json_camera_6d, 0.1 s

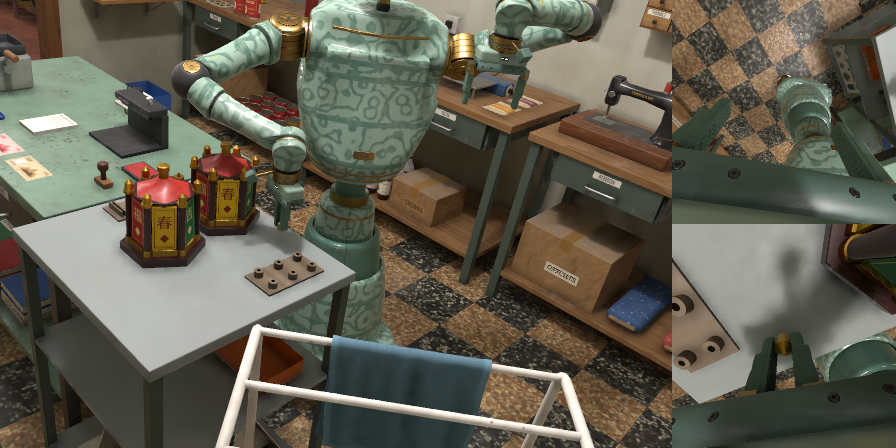R -136 -2 1576, -13 86 49, -52 -48 70, 17. L 362 -289 1494, -13 86 49, -99 -8 -12, 110. Base. Camera 852, 13 -86 -50
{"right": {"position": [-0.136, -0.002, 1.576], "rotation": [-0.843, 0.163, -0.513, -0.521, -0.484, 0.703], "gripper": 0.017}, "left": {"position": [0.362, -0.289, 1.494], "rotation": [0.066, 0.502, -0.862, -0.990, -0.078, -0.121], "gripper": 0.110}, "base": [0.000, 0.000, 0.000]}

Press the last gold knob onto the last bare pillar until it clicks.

{"right": {"position": [-0.133, -0.044, 1.550], "rotation": [-0.829, 0.176, -0.531, -0.543, -0.480, 0.689], "gripper": 0.000}, "left": {"position": [0.362, -0.289, 1.494], "rotation": [0.066, 0.502, -0.862, -0.990, -0.078, -0.121], "gripper": 0.110}, "base": [0.000, 0.000, 0.000]}
